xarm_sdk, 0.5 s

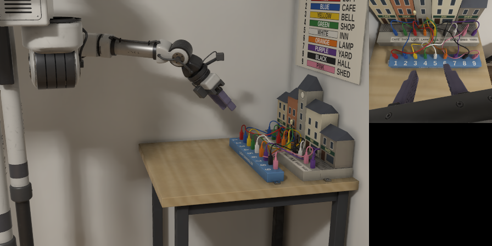R 734 272 185, 67 1 -75, 19 -97 16, 50. Base. Camera 318 -1146 517, 19 95 -25, 98 -19 0
arm.set_servo_cartesian([734.1, 272.3, 185.3, 168.2, -40.3, 18.9])
arm.set_gripper_position(384)
base.move(0.0, 0.0, 0.0)

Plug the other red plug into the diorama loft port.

finish()
